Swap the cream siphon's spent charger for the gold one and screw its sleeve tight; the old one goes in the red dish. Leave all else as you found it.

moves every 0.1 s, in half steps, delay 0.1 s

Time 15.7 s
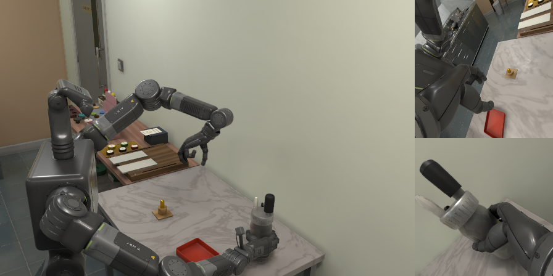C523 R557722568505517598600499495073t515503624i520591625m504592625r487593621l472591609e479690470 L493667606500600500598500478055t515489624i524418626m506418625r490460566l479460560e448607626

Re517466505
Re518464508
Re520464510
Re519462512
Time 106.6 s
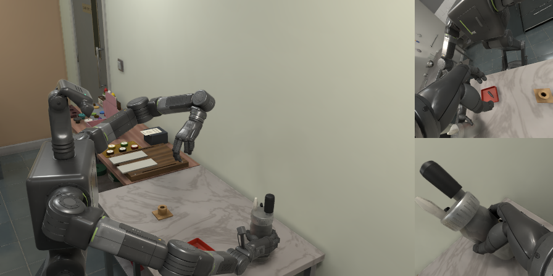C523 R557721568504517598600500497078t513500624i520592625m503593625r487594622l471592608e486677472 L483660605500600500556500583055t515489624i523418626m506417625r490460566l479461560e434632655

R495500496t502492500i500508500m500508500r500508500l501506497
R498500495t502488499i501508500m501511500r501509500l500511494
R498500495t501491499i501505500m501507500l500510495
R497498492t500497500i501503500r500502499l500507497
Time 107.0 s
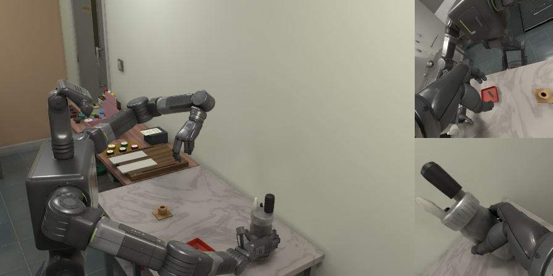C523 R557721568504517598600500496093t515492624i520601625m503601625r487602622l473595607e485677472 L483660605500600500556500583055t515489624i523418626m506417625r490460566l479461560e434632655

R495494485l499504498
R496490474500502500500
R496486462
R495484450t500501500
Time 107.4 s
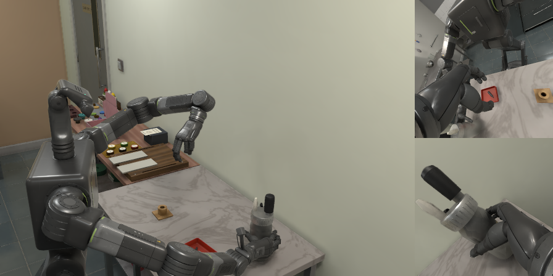C523 R557721565505517598600500495096t515489623i521602625m504604625r487604621l472603603e485677469 L483660605500600500556500583055t515489624i523418626m506417625r490460566l479461560e434632655

R495476429
R493470413
R494470411
R494474426
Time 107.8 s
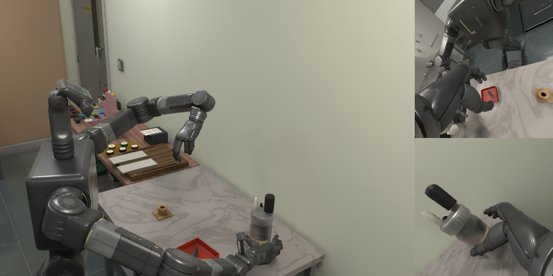C523 R556716550506517598600500494096t515490623i521602626m504604625r487604621l472603603e483671453 L483660605500600500556500583055t515489624i523418626m506417625r490460566l479461560e434632655

R494482448
R496486468
R495492485
R498496495
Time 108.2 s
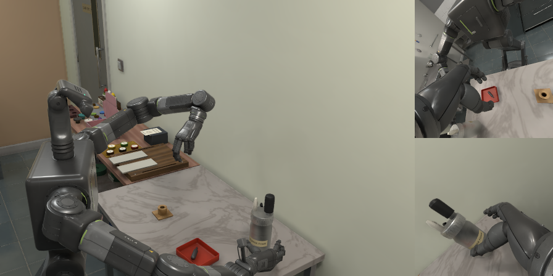C523 R556713540505517598600500495096t515490623i521602626m504604625r487604621l472603603e482669447 L483660605500600500556500583055t515489624i523418626m506417625r490460566l479461560e434632655

hold
hold
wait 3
R497498501
hold
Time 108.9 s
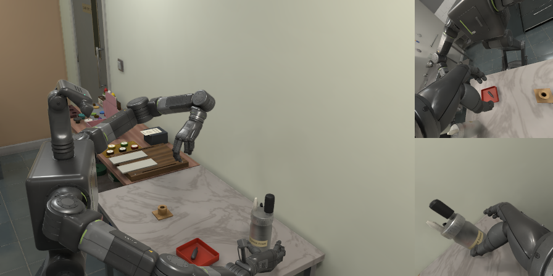C523 R556713540505517598600500495096t515490623i521602626m504604625r487604621l472603603e482668446 L483660605500600500556500583055t515489624i523418626m506417625r490460566l479461560e434632655

hold
hold
hold
hold
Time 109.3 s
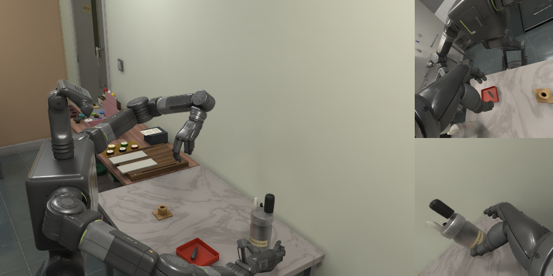C523 R556713540505517598600500495096t515490623i521602626m504604625r487604621l472603603e482668446 L483660605500600500556500583055t515489624i523418626m506417625r490460566l479461560e434632655

hold
hold
hold
hold
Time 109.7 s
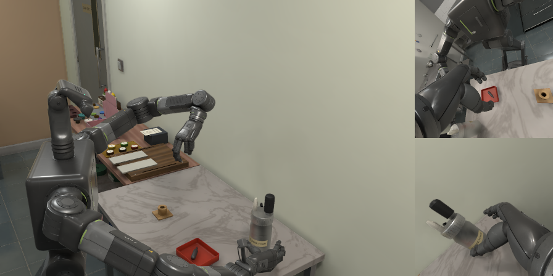C523 R556713540505517598600500495096t515490623i521602626m504604625r487604621l472603603e482668446 L483660605500600500556500583055t515489624i523418626m506417625r490460566l479461560e434632655

done
